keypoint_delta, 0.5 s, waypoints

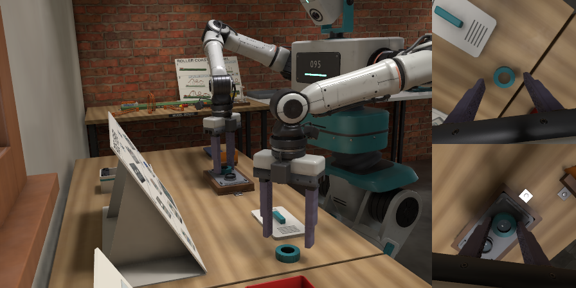R 11 370 1230, 0 100 0, 66 0 75, 53. L 129 368 739, 0 100 0, 83 0 -56, 78. Base. Camera 416, -1 23 97, 100 4 0

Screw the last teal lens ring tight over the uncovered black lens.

R500500500570500486427501515 L500500500
